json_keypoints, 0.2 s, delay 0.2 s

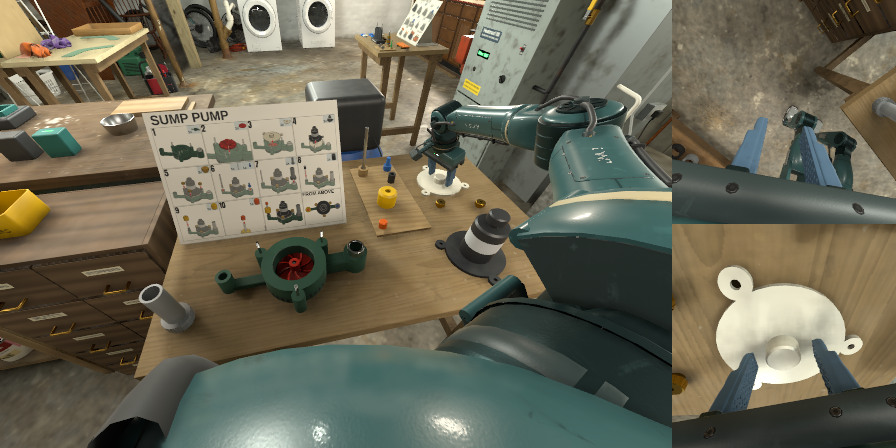R 477 -649 25, 0 -30 -95, 100 -1 0, 60. L 339 391 265, 0 0 -100, 29 -96 0, 36. Base. Head -31 47. Camera 98 -41 486, 59 -35 -73, -51 -86 0
{"right": {"points": [477.2, -613.0, 139.5, 437.0, -648.1, 24.8, 517.2, -649.3, 25.1]}, "left": {"points": [339.8, 391.4, 384.9, 347.3, 364.5, 264.9, 331.1, 418.2, 264.9]}, "base": [0.0, 0.0, 0.000], "head": [-0.540, 0.817]}

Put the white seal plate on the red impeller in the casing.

{"right": {"points": [477.2, -612.5, 136.2, 437.1, -647.6, 21.5, 517.3, -648.7, 21.8]}, "base": [-0.2, -0.2, 0.000]}
